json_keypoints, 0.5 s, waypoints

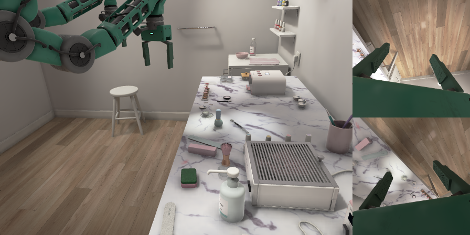R 406 -249 268, 0 0 -100, 0 100 0, 104. L 535 126 310, 0 0 -100, 0 100 0, 104. Base. Camera -342 -896 475, 72 56 -41, 59 -81 -6
{"right": {"points": [406.4, -249.2, 387.7, 406.2, -311.4, 267.8, 406.2, -187.4, 267.6]}, "left": {"points": [534.5, 126.8, 429.5, 534.7, 188.5, 309.3, 534.8, 64.5, 309.7]}, "base": [0.0, 0.0, 0.000]}

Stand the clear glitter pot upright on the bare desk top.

{"right": {"points": [406.0, -249.0, 387.7, 406.1, -311.0, 267.7, 406.1, -187.0, 267.7]}, "left": {"points": [534.7, 126.9, 429.4, 534.7, 188.8, 309.4, 534.7, 64.8, 309.4]}, "base": [36.8, -91.8, 0.183]}
